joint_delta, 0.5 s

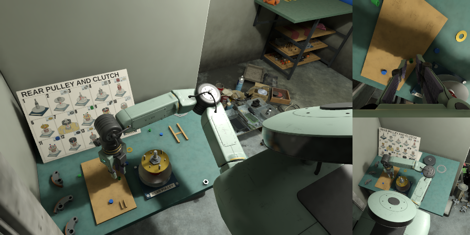R joints 15 107 -83 111 -71 90 68, 558 305 907, 0 0 -100, 48 -88 0, 22. Torso joints 611. Base. Camera 51 379 1699, 60 -37 -71, -46 -88 7

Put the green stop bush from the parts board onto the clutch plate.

R499483472513474478506500
